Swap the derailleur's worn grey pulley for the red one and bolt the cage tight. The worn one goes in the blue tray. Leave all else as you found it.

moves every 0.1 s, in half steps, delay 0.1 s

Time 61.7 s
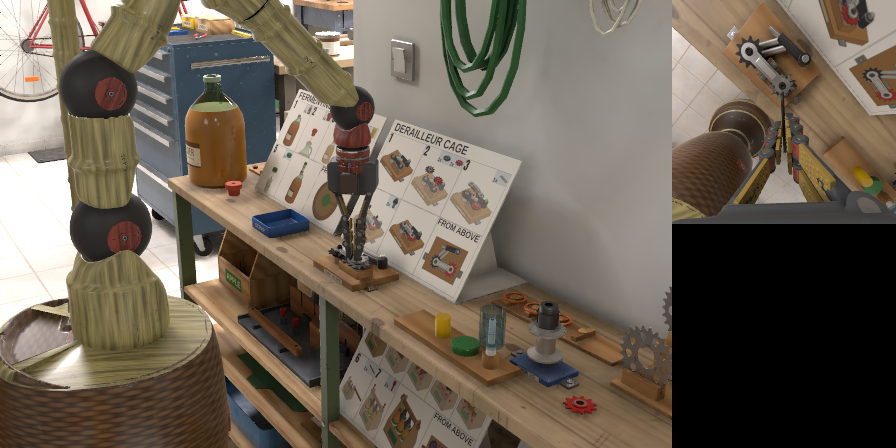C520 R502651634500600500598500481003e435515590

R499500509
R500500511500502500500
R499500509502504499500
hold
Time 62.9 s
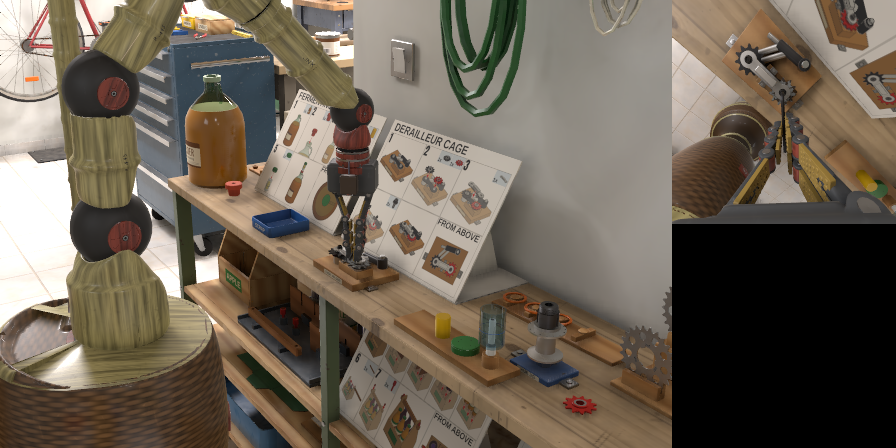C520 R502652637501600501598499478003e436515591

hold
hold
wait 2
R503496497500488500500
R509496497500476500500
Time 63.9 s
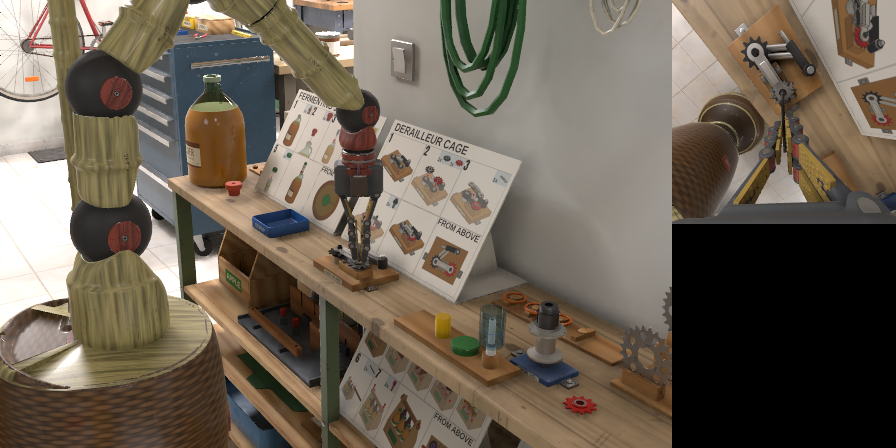C520 R506653636500600500599500511003e439517592

R538498516500406500500
R534498522499404498500
R529498527501402497500
R523498532502402499500
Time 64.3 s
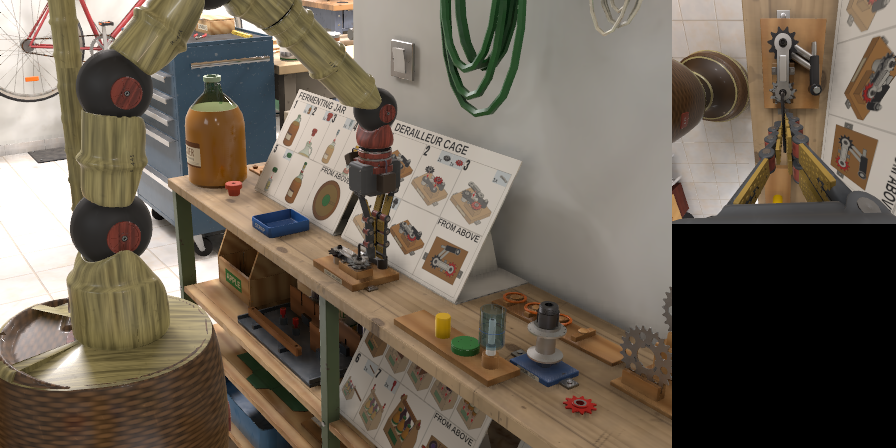C520 R514653640500600500573500569003e445519596

R518498536502402499500
R510496539502402499500
R503496542502402499500
R496498542500404500500
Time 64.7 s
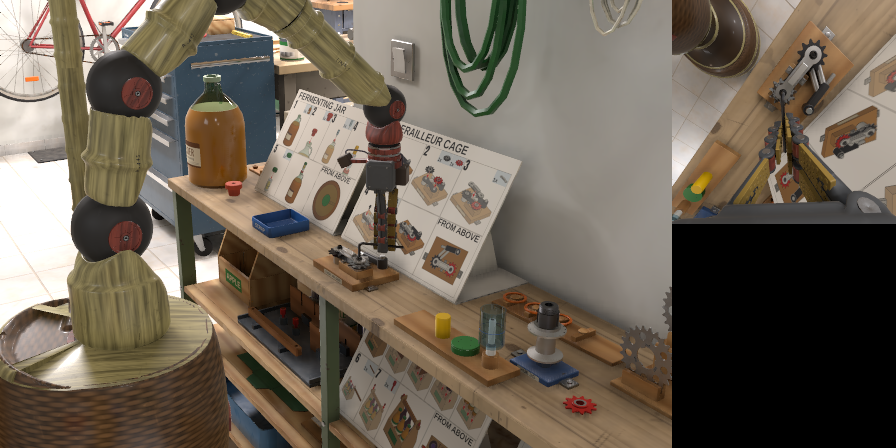C520 R518653648500600500513500599003e448522600

R487498541501404502500
R482498539501404502500
R475496535501402502500
R469496531501402502500
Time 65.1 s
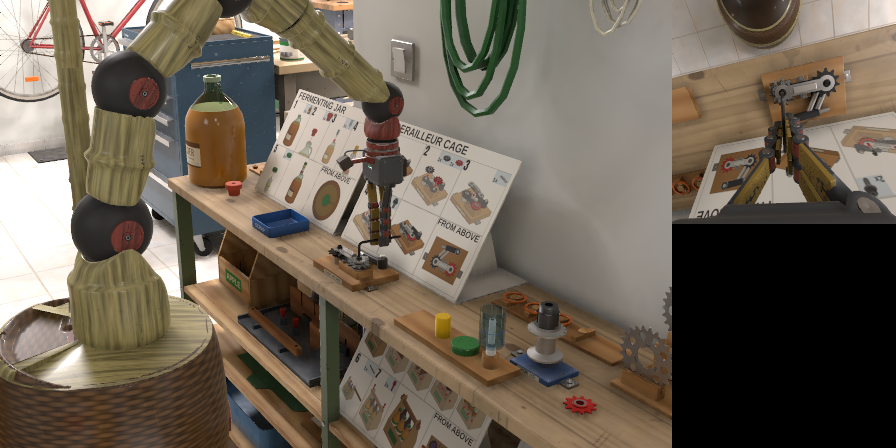C520 R516653656500600500448500586003e447523604

R462496525501404502500
R460496519501404502500
R455496512499404503500
R455496506499404503500
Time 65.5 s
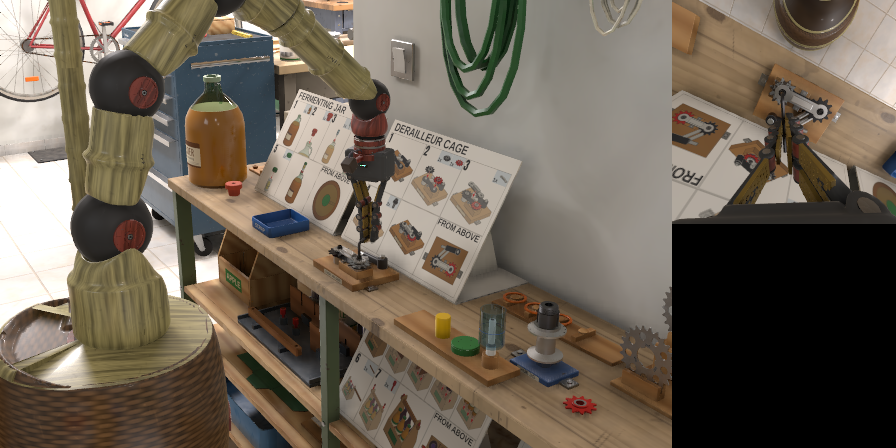C520 R509653661501600500406501534003e444522605

R455496500499404503500
R454496491499404503500
R458496484499404503500
R460496479497404503500
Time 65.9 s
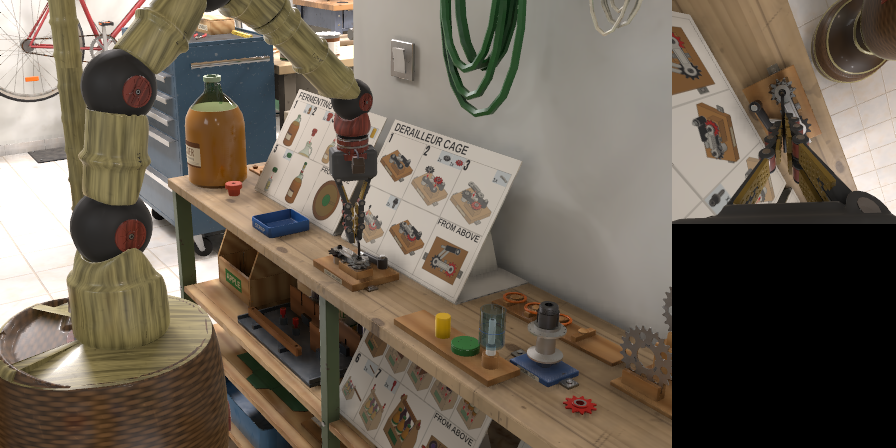C520 R501653661501600500405501468003e439519603

R464496473497404503500
R469496469496402501500
R475496462498404501500
R481496460498404501500
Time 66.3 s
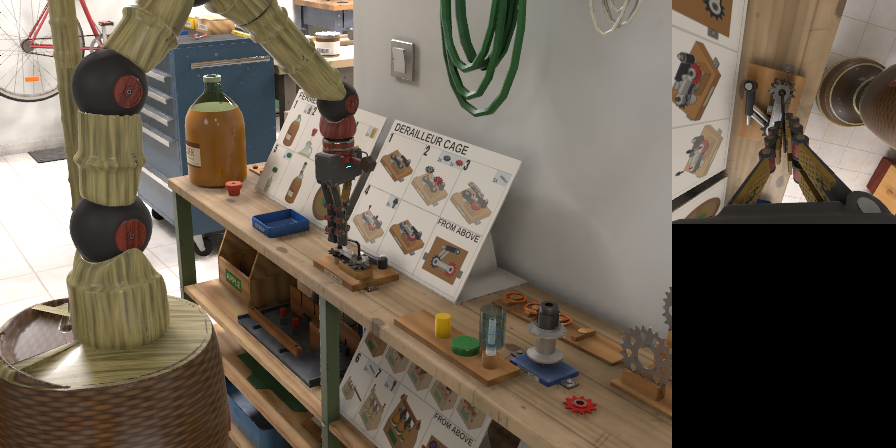C520 R494653656501600500446500416003e434517599

R488494457498404501500
R493496458496404501500
R499496462498416501500
R503496467498430501500
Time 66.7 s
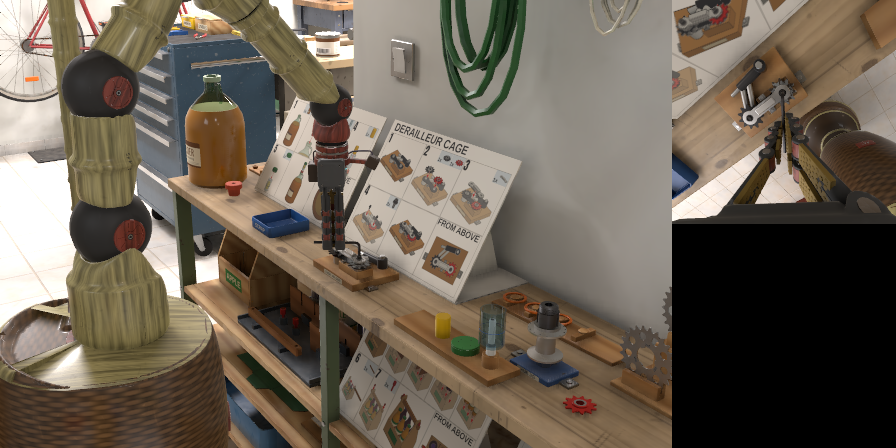C520 R492653648500600500509500400003e432515594

R504496475498448501500
R502496482497464499500
R500496489499482498500
R498496494
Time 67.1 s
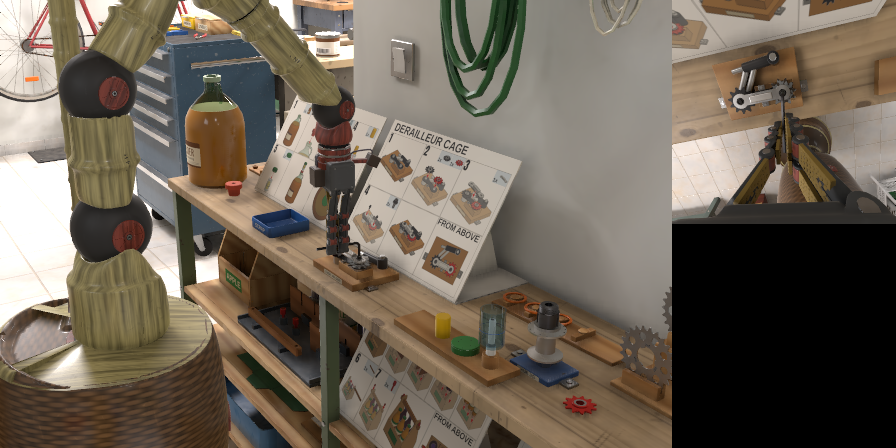C520 R493653644501600500541499409003e432515593

hold
hold
hold
R494496502500512500500
R494494507500522500500
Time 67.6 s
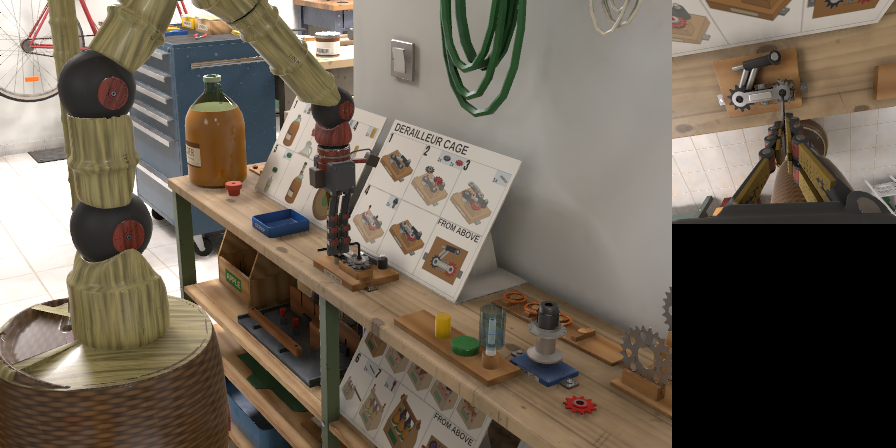C520 R494653644501600500542500409003e432515593

R493490505500518500500
R496486501
R497488499501502502500
R500490500500504500500
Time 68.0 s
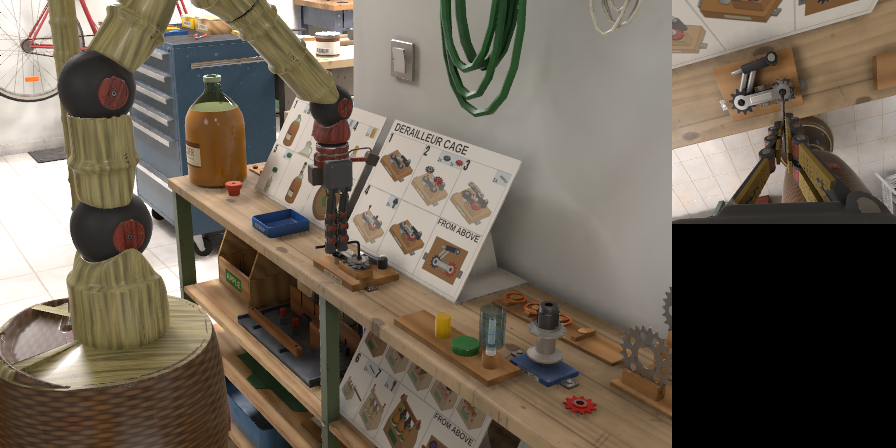C520 R493651645501600500533499406003e431514593

R499494503500512500500
R496494508500524500500
R496496517500542500500
R496496525500560500500
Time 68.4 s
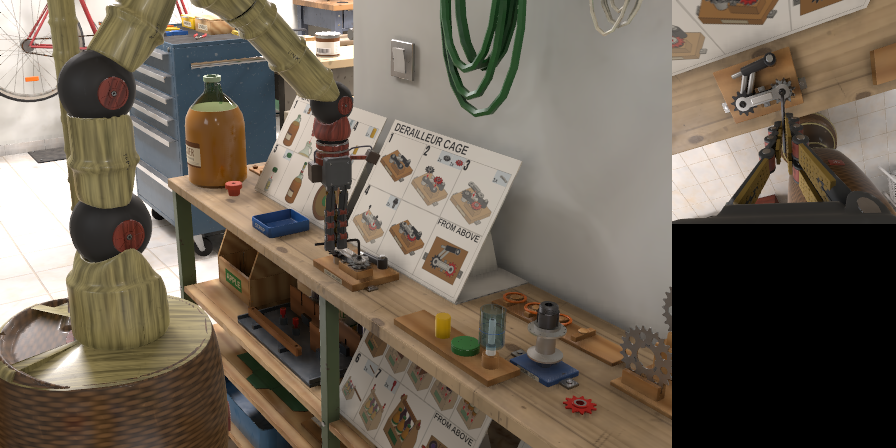C520 R492651646500600499522499402003e431515594

R499496532502580499500
R504496539502594499500
R513496540502604499500
R521496539502608499500
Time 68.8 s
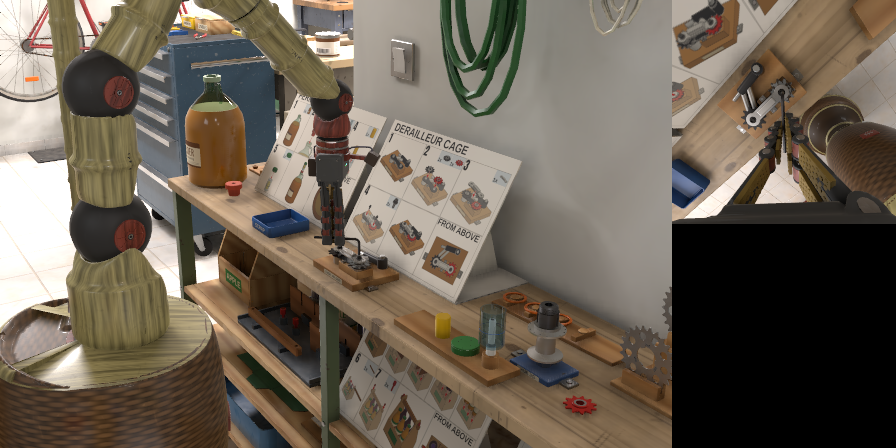C520 R493651653500600499466499406003e434516598

R529498532502610499500
R535498525502612499500
R540496517502612499500
R542496510502612499500
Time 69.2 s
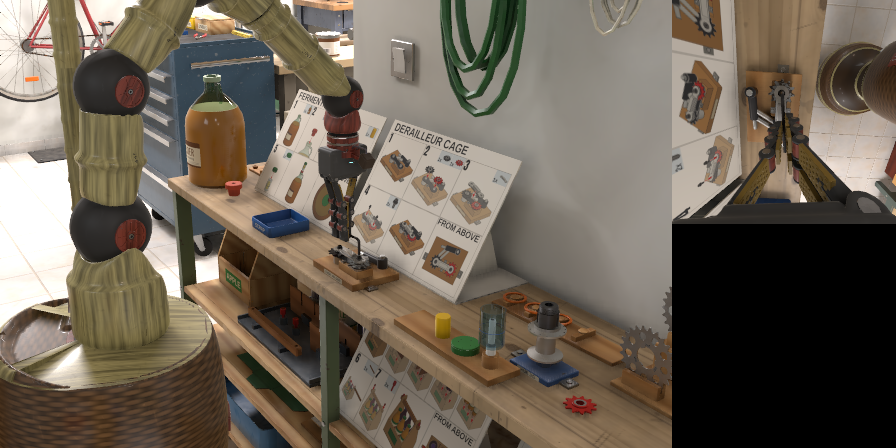C520 R499651660499600500410499456003e439519602

R545496500500610500500
R546496491499610498500
R545496483499610498500
R540496475501612497500
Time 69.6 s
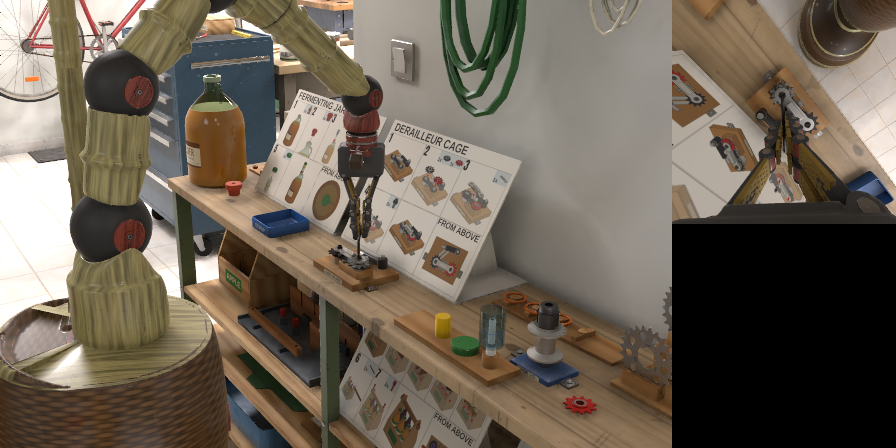C520 R509651660499600500405499531003e444521604

R534496466501612497500
R529498457502610499500
R521498454500610500500
R513496450500610500500
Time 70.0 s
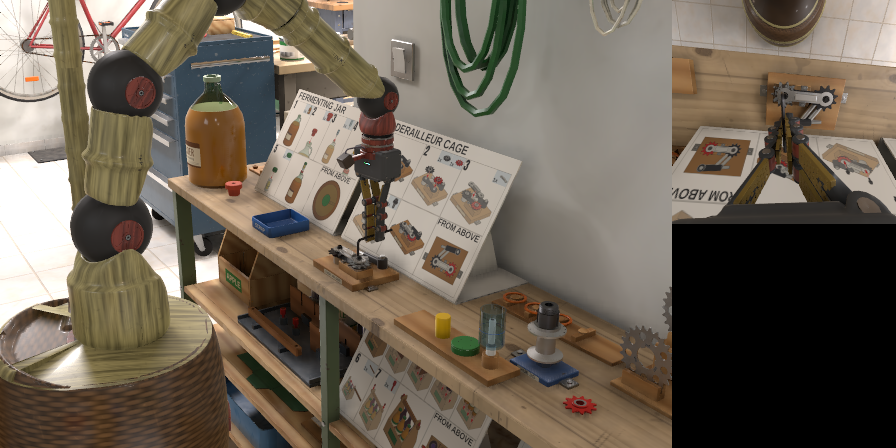C520 R516651653499600501453499588003e447522601

R505496449499610498500
R498494448499610498500
R488496449499612498500
R478496453500612500500
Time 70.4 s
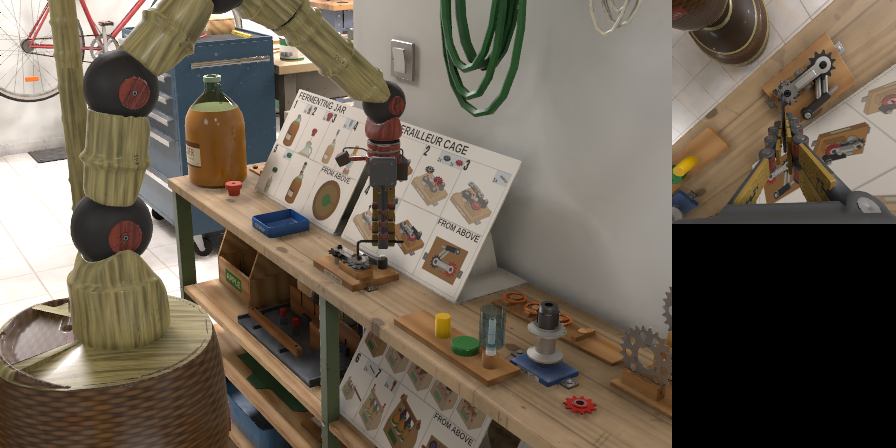C520 R517651643500600501527499596003e445519596

R469498458500610500500
R463496465500610500500
R457496471500608500500
R458496479500604500500
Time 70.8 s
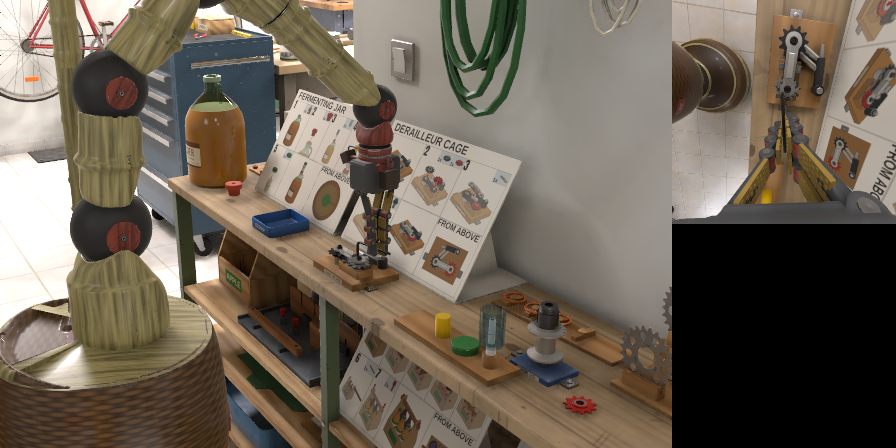C520 R511651636500600500587499550003e439517591

R461496487500590500500
R467498493500574500500
R475496496500554500500
R482496498500538500500
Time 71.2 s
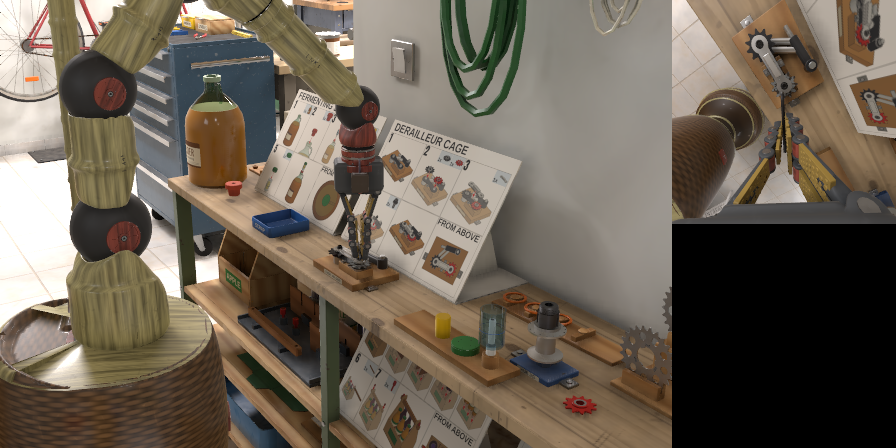C520 R504651634501600500600499493003e435515589

R489496500500520500500
hold
hold
hold
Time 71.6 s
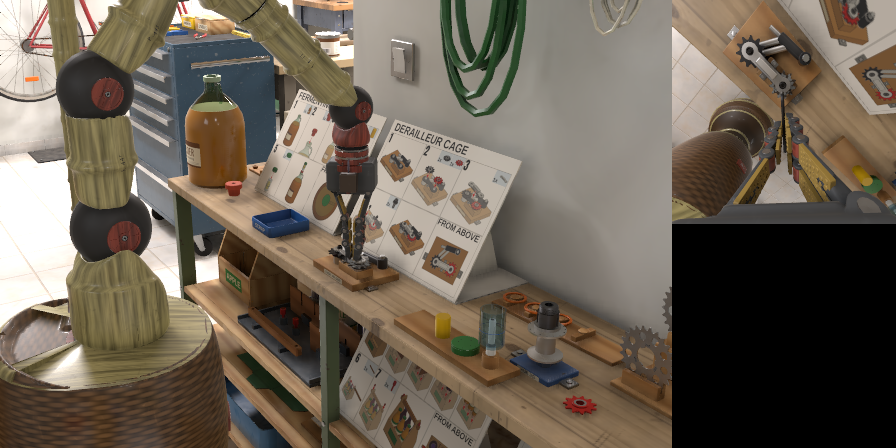C520 R502651634501600500598499481003e434515589

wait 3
R500498500
R500498504502502499500
R501500508
R500500511500504500500
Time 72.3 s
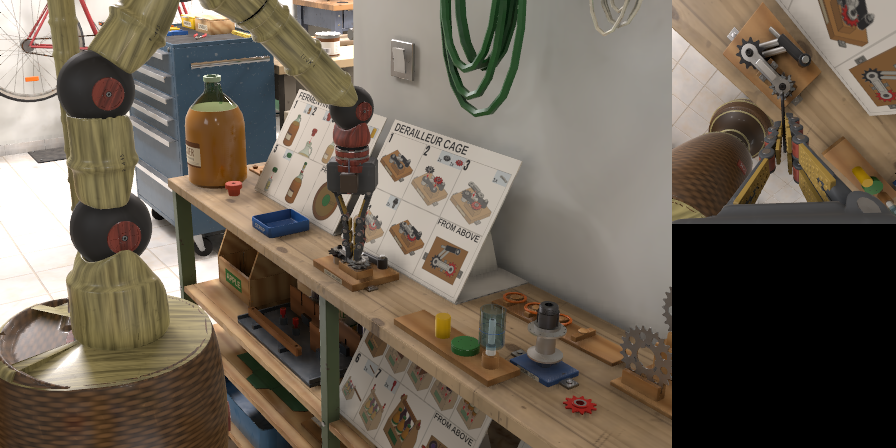C520 R502651635501600500598499480003e434515590

R499500509500504500500
R500500506
hold
R500500500
